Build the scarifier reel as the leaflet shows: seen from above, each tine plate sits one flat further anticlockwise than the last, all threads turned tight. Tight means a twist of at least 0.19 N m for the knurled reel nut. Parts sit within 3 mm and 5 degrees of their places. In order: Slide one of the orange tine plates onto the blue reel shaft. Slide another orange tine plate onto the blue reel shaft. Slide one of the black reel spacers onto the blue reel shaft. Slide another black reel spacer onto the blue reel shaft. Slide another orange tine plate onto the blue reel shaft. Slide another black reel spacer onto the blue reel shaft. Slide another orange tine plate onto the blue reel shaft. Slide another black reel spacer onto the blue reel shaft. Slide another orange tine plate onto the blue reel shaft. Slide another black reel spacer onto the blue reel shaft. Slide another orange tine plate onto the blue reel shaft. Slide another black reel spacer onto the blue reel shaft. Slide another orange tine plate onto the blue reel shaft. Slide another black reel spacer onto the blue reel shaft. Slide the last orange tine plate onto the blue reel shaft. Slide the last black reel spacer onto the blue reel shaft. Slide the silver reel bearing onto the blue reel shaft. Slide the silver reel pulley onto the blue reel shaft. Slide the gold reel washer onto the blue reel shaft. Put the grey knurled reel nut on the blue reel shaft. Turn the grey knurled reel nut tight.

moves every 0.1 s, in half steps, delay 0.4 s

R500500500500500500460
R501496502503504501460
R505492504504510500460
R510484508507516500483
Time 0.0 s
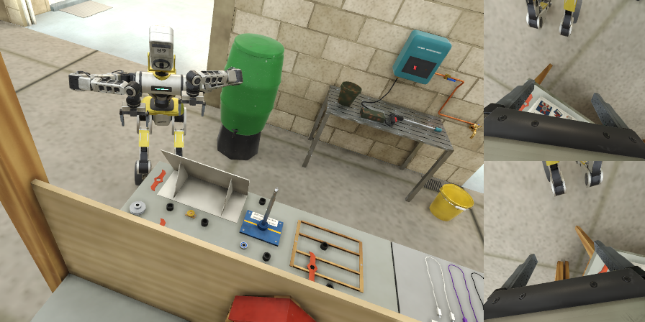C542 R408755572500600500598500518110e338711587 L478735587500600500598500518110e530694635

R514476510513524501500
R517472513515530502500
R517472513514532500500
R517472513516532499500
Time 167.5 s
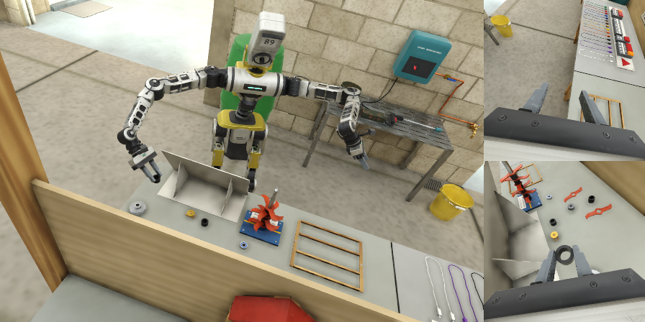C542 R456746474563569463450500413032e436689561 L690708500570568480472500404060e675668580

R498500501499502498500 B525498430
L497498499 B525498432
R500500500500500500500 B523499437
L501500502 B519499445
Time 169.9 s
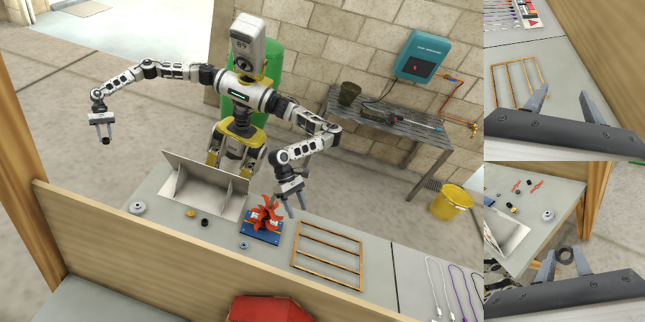C542 R386746524532568434410500456032e418689609 L596708416547568444424500435060e628668491

B504500486
B504500485
B504500484
B504500483
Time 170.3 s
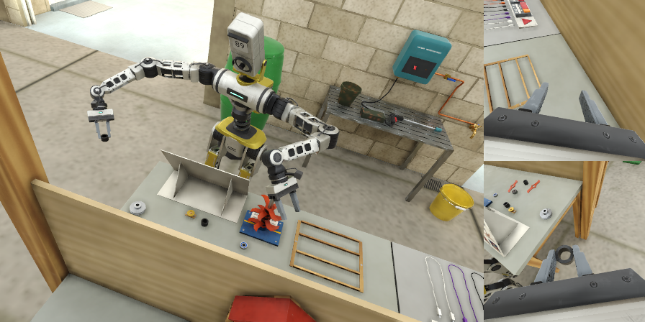C542 R383746530529568433408500460032e419689613 L588708413545568442421500438060e623668486

B504500483
B504500483
B504500483
B504500483
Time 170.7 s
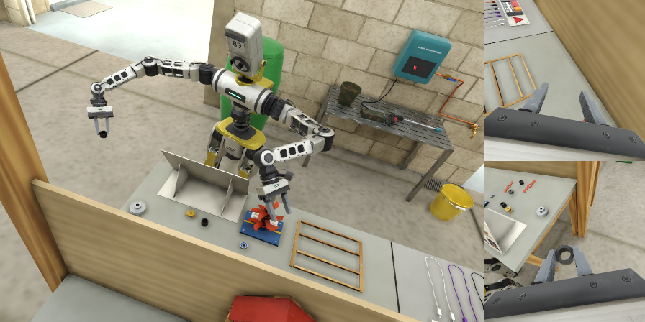C542 R379746536526568432407500464032e419689617 L579708410542568440418500442060e617668481

B505500483
B505500483
B504500483
B504500484
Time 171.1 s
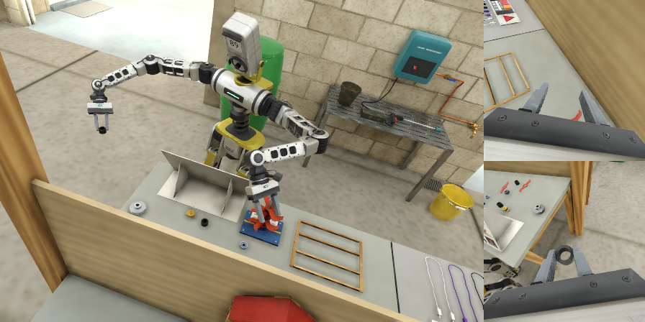C542 R376746543522568430405500469032e419689622 L568708407539568438415500447060e610668476

B504499485
B504499486
B503500487
B503500488
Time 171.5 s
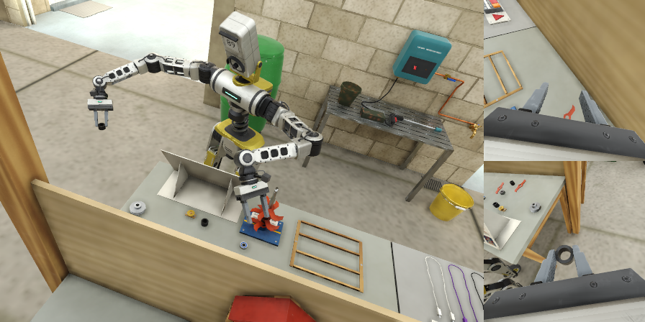C542 R373746551519568429403500475032e420689627 L557708404536568436413500451060e603668471

B503500489
B502500490
B502500491
B502500492
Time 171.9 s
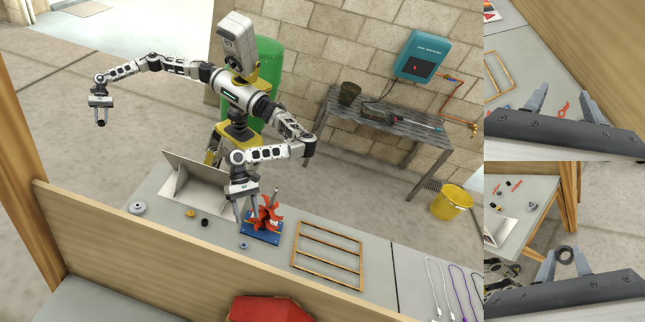C542 R370746557516568428402500479032e421689631 L548708403533568435411500455060e597668468

B502500494
B501500495
hold
B500500498
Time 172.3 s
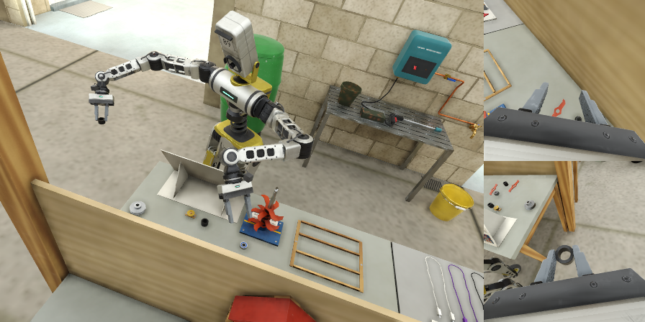C542 R369746561513568428402500482032e422689635 L542708402531568434409500458060e592668465

hold
hold
hold
hold
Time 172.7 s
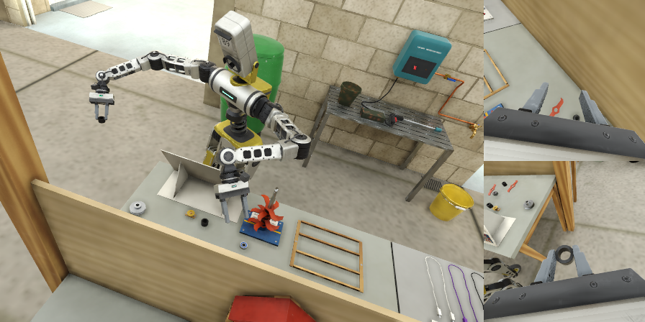C542 R368746563512568428401500483032e422689636 L540708402530568433409500459060e590668464

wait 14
L489514502501504502500
L479532504504510502500
L464552506506516501500
L451568509508522502500
L446578512509524504500
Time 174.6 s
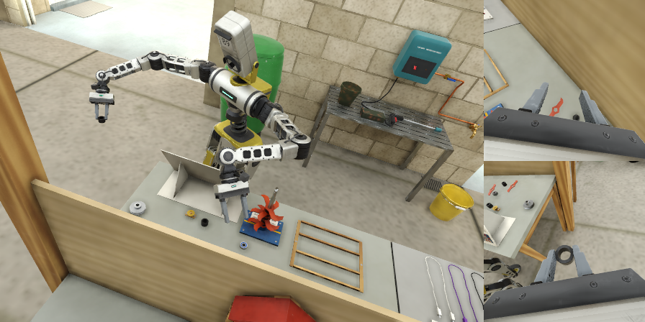C542 R368746563512568428401500483032e422689636 L539708401530568433409500459060e590668464

L445580513509524504500
L442582513509526504500
L441582511511526503500e464518492
L444582512510526501500
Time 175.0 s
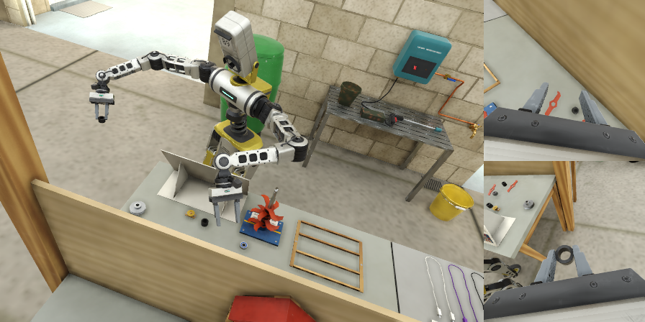C542 R368746563512568428401500483032e422689636 L532718403521571433405500470060e588671463

L444580512510526501500
L444580512510526501500
L442580513510526501500
L442580513509524499500
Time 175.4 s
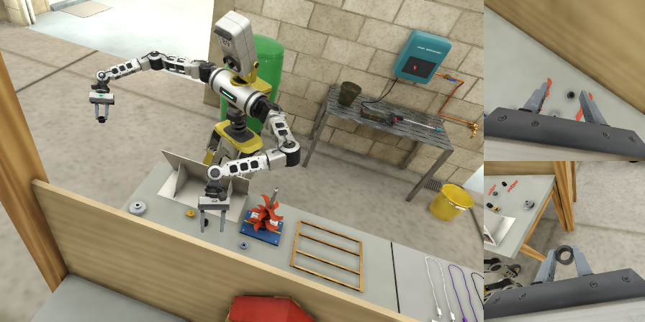C542 R368746563512568428401500483032e422689636 L519737406507577436401500489060e581675461

L442580513509524499500
L445582513509526499500e447536505
L446580512509524499500
L459574509507518500500
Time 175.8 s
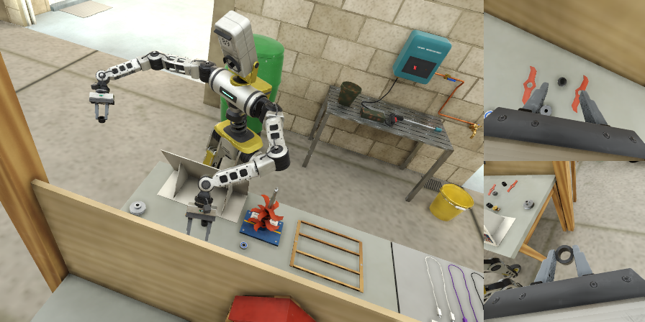C542 R368746563512568428401500483032e422689636 L506755409495581442400500508060e572682460

L474566507504512500500
L488550503502506499500
L494532501
L498514501500502500500
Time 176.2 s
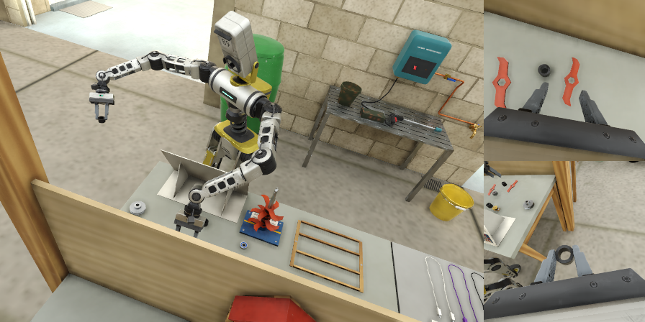C542 R368746563512568428401500483032e422689636 L494773411486585450404500527060e560691462

hold
L502500499
hold
hold
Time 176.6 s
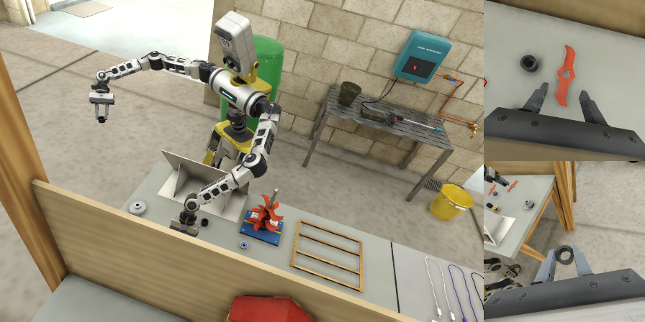C542 R368746563512568428401500483032e422689636 L490784412484586452405500532060e554698464

L499510498
L499520498
L499530498
L499534498
L499528498
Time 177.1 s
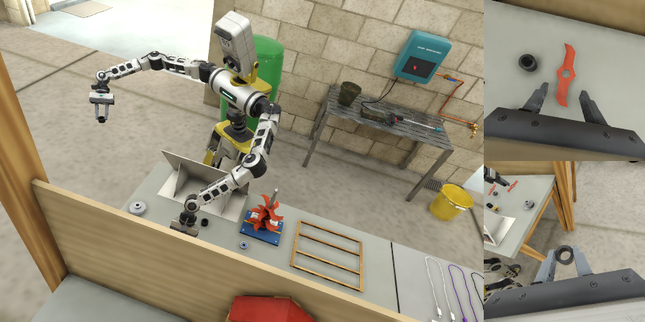C542 R368746563512568428401500483032e422689636 L490785412484586453406500533060e554699464

L500520500
L500510500
hold
hold
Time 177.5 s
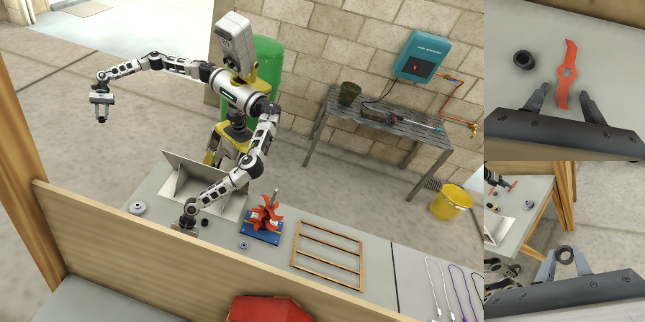C542 R368746563512568428401500483032e422689636 L490791412484587453406500533060e551703466

L500502500500500500460
L500502500500500500460
L502502499500500500460
L500502500500500500490
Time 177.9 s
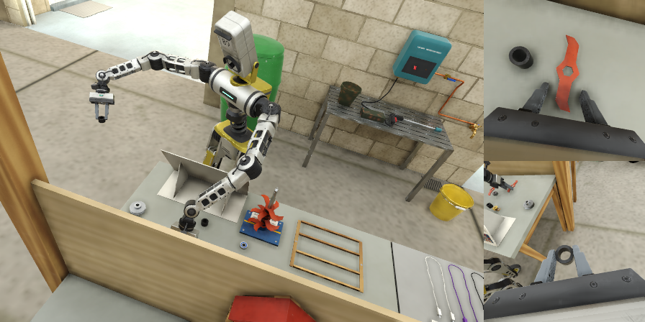C542 R368746564512568428401500483032e422689636 L490793412484586452406500533060e550705467

L500502500500500500490
L500502500500500500490
hold
hold
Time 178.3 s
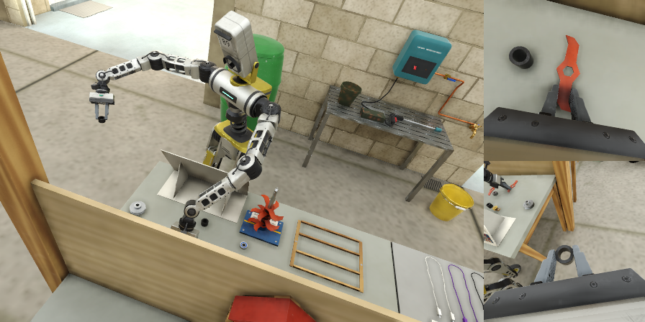C542 R368746564512568428401500483032e422689636 L490793412483586452406500533023e551705467

R515490490500502500500 L500482500
R533476481500504500500 L501458502500502500500
R554460473500506500500 L501430506500512500500e536446478
R569450464500506500500 L501414513500522500500e549436476
R577446457500506500500 L503418519500530500500e554440480
R578444455500508500500 L502428522500536500500e555450487
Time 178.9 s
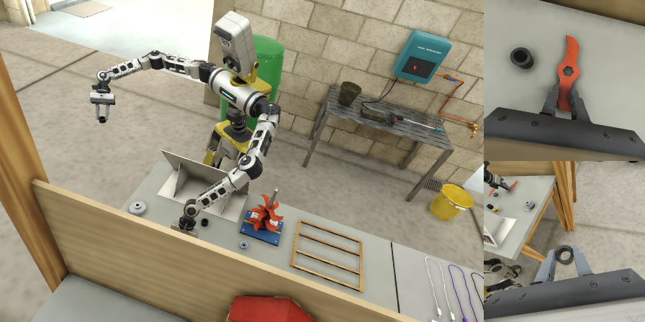C542 R370745562512568428401500484032e423689638 L490791412483586452406500533023e551704466

R581444456499508498500 L500432523502538499500
R581442456499508498500 L500432523502538499500
R580444454500508500500 L500434523500538500500
R580448450500508500500 L503434524500536500500
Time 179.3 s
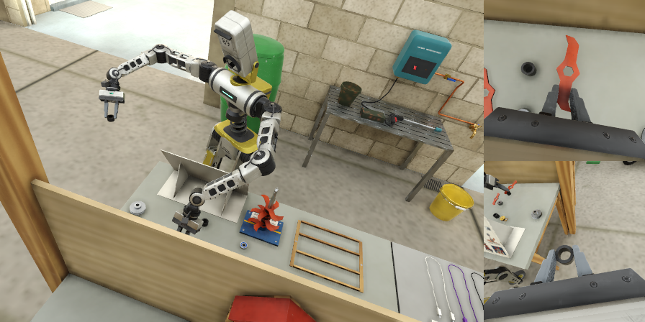C542 R385734553507568427401499489032e426683647 L490774415475586456413500550023e561691462

R578450444501508497500 L503434524500536500500
R576454440501508497500 L502434522501538502500
R574458434499508498500e480472453 L502434522501538502500
R572462431499510498500 L503432524500538500500
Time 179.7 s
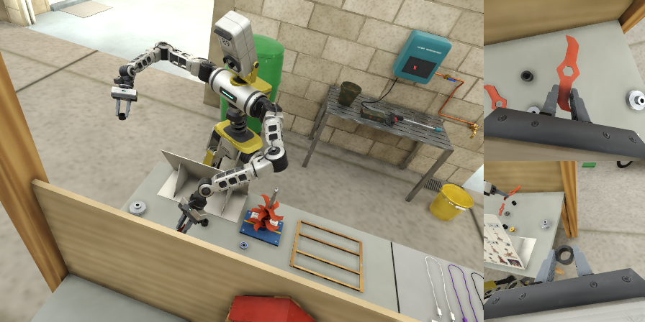C542 R403721543502568427400499496032e428681651 L491759421464587466432500573023e572683460

R569468426500510500500 L502432525500538500500
R566474421500510500500 L503434524500538500500
R561480417499510498500 L503434524498538501500
R559482413499510498500e492466394 L503434524498536501500e510480505
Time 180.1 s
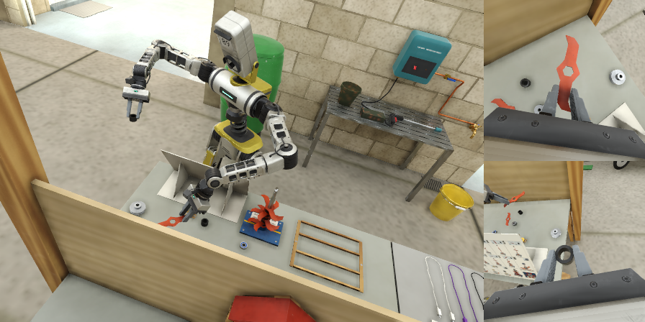C542 R420711529499568427400500502032e425676643 L491744426455587478455500589023e581678461

R554488409500512500500e501470386 L503434524500536500500
R550492407500510500500e512474384 L503436524500536500500
R548500404499510498500 L504440521500534500500
R544502404499510498500 L504448518500530500500
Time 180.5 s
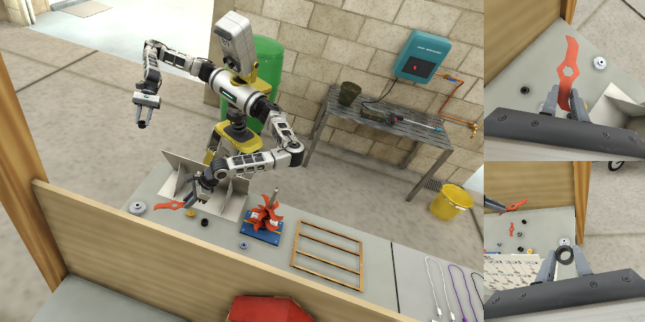C542 R434706511493568427400500509032e420670624 L492729432450586491482500598023e586675462

R544504404500510500500 L501462513500522500500
R542502405498508501500e546494396 L500478507500512500500
R538502410497508499500 L499490503500506500500
R531502421499508498500
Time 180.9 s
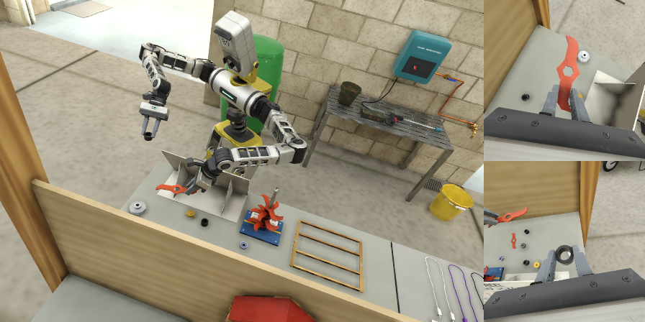C542 R445705490488568428401500517032e422664599 L493715437450586504509500600023e587672463

R524504445500506500500
R514502465
R505500485
R502500496
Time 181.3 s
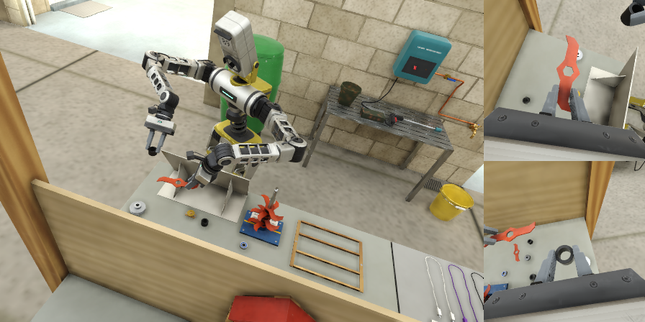C542 R454705469483568429403500523032e431663576 L493711438451587509518500598023e586670463

R500500500
hold
B499500499
B492500491
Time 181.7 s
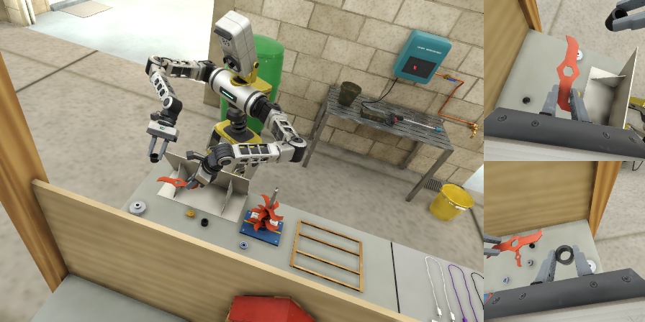C542 R456706462481568429403500525032e437664567 L493711438451587509518500598023e586670463

B480500476
R500496504500502500500 L500496504 B465501459
R500496507 L500496507 B454502446
B447503438
L501498502 B444504435
R500500500 B445504436
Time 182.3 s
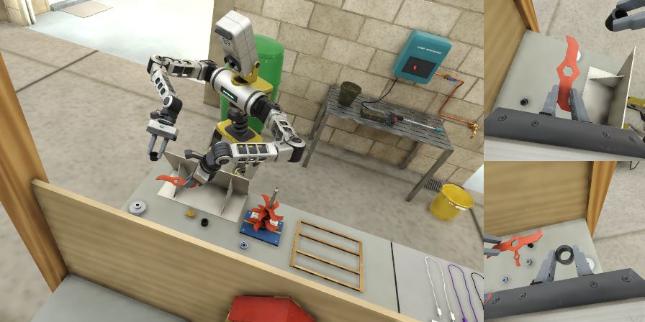C542 R455706467479568430404500528032e439664573 L491711442451587511521500598023e585670464

B451503442
B460502453
R498502497 L498502497 B473501468
R500502496 L500502496 B487500485
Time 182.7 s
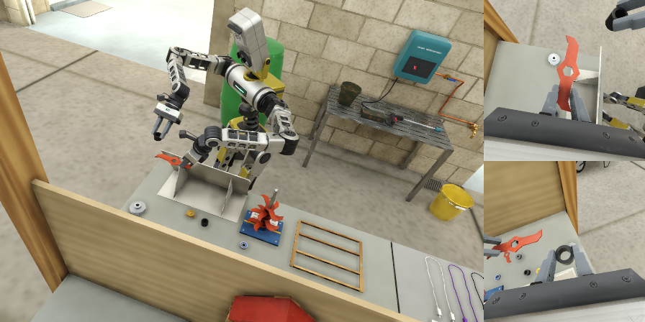C542 R453706500466568435411500546032e457664607 L483711469454587519538500592023e579670472

R499502494 L501502494 B493500501
L500502496 B486500516
R503500498 B471499530
B457498542
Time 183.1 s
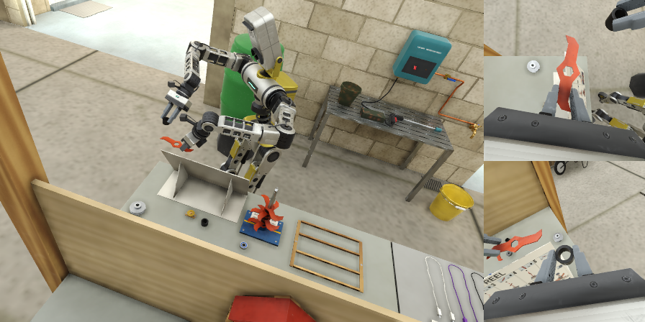C542 R456705527457568441419500559032e475664631 L482710491457587525552500586023e576670480

R510494501 L508496502 B447498550
L504498500 B442497554
B440497556
B443497554
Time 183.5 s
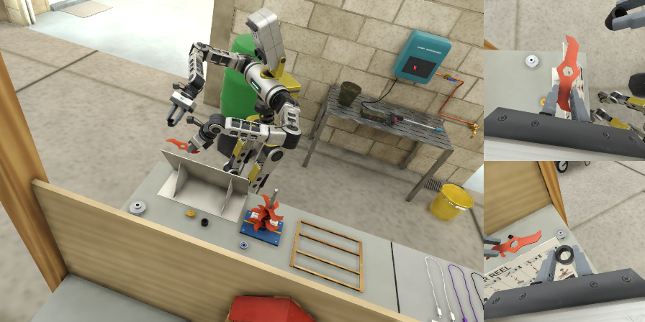C542 R465706524460569439417501555032e481664629 L492711489457587524548500588023e588670483

B450498547
R497502499500498500500 B461498538
L494502499 B474499526
R493504500 B488500513
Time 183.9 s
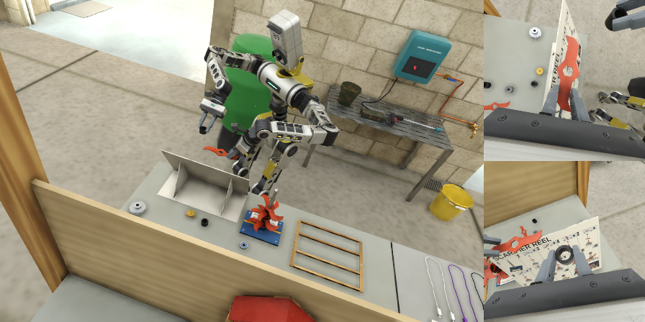C542 R503706518470568433409500541032e501664624 L536711488453587517533500594023e631670498

R493502500 L493502500 B500500508
B509500515
R499502498 L499502498 B516500529
B522501543
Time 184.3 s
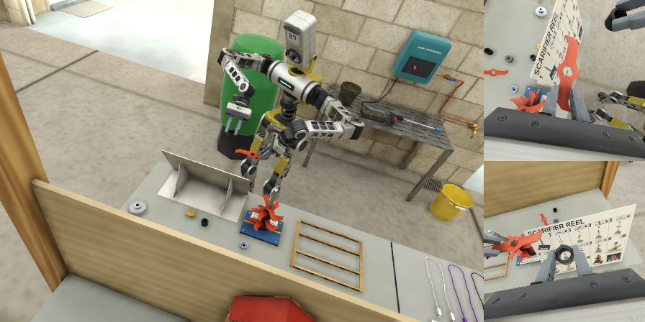C542 R531705518478568430404500529032e515664623 L567710493451586510521500598023e660670514

R503502498 B527502555
R502502496 L501500497 B531502564
L502500499 B534502569
L502500499 B535502571
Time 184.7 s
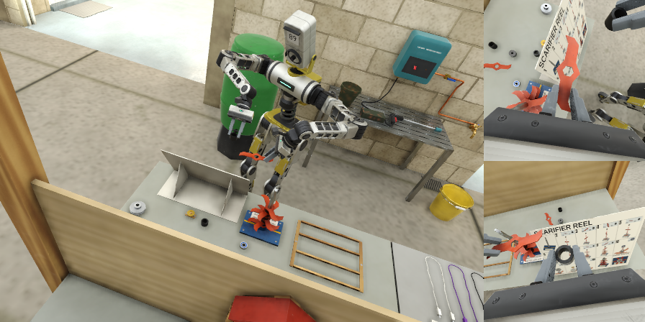C542 R534706512483568429403500524032e514664617 L572711489451587508516500599023e664670514

B535502570
B533502567
R501498502 L501500502500498500500 B529502560
L501498502 B525502551
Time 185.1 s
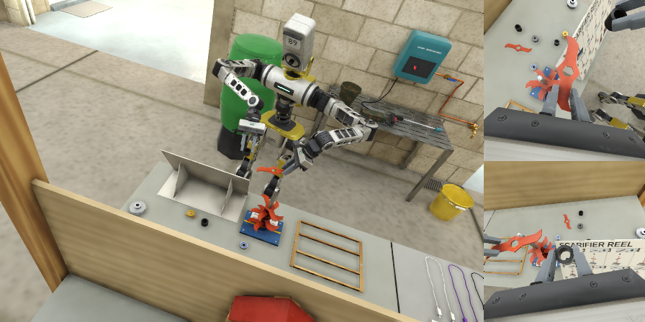C542 R551706488496568427400500505032e511664586 L592711472450587499497500600023e678670514

R499498503 B519501539
L497498499 B513500526
B506500512
R497498502 L495498503500502500500
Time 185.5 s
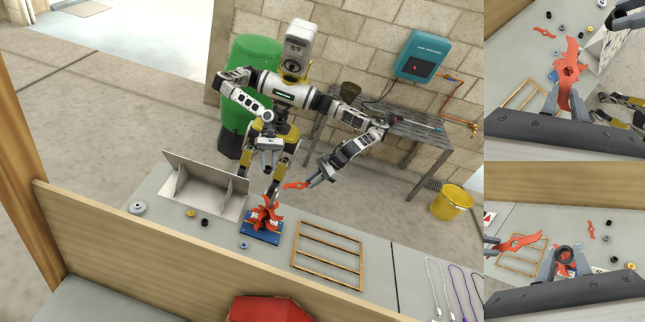C542 R573706465511568428401500485032e514664554 L617711458451587488476500597023e692670518

hold
hold
hold
R501514502
